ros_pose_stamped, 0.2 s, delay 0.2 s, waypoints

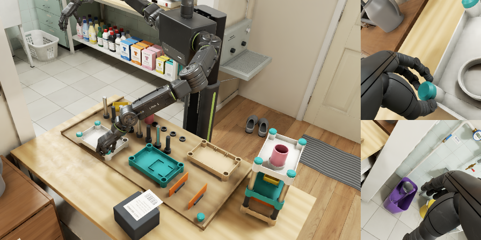R 503 -381 1180, 0 0 -100, 97 25 0, 81, tips 13 -10 103, 18 89 104, 3 90 105, -11 90 102, -24 88 86. L 670 280 894, 0 -1 -100, -97 26 0, 22, tips 15 -19 104, 28 -53 104, 5 -55 103, -9 -36 47, -19 -35 43. Base. Camera 1049 1180 1796, -52 -61 -61, -79 61 6
right_pose: {position: {x: 0.5029, y: -0.3805, z: 1.1799}, orientation: {x: -0.611, y: -0.792, z: 0.000, w: 0.000}}
right_gripper: {position: 0.0806}
right_thumb: {thumb_x: 0.0125, thumb_y: -0.0104, thumb_z: 0.1033}
right_index: {index_x: 0.0177, index_y: 0.0890, index_z: 0.1043}
right_middle: {middle_x: 0.0033, middle_y: 0.0896, middle_z: 0.1053}
right_ring: {ring_x: -0.0105, ring_y: 0.0899, ring_z: 0.1022}
right_little: {little_x: -0.0237, little_y: 0.0879, little_z: 0.0858}
left_pose: {position: {x: 0.6704, y: 0.2798, z: 0.8937}, orientation: {x: 0.608, y: -0.794, z: 0.002, w: 0.003}}
left_gripper: {position: 0.0220}
left_thumb: {thumb_x: 0.0146, thumb_y: -0.0194, thumb_z: 0.1040}
left_index: {index_x: 0.0280, index_y: -0.0534, index_z: 0.1038}
left_middle: {middle_x: 0.0054, middle_y: -0.0546, middle_z: 0.1034}
left_ring: {ring_x: -0.0088, ring_y: -0.0365, ring_z: 0.0470}
left_little: {little_x: -0.0189, little_y: -0.0347, little_z: 0.0426}
base: {forward: 0.0000, left: 0.0000, turn_left: 0.000}

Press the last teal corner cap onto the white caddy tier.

right_pose: {position: {x: 0.5008, y: -0.3803, z: 1.1804}, orientation: {x: -0.617, y: -0.787, z: 0.000, w: 0.000}}
left_pose: {position: {x: 0.6693, y: 0.2799, z: 0.9159}, orientation: {x: 0.606, y: -0.796, z: 0.001, w: 0.003}}
left_gripper: {position: 0.0498}
left_thumb: {thumb_x: 0.0127, thumb_y: -0.0076, thumb_z: 0.1041}
left_index: {index_x: 0.0226, index_y: -0.0702, index_z: 0.1051}
left_middle: {middle_x: 0.0054, middle_y: -0.0706, middle_z: 0.1052}
left_ring: {ring_x: -0.0087, ring_y: -0.0349, ring_z: 0.0525}
left_little: {little_x: -0.0180, little_y: -0.0327, little_z: 0.0471}
base: {forward: 0.0002, left: -0.0004, turn_left: -0.001}
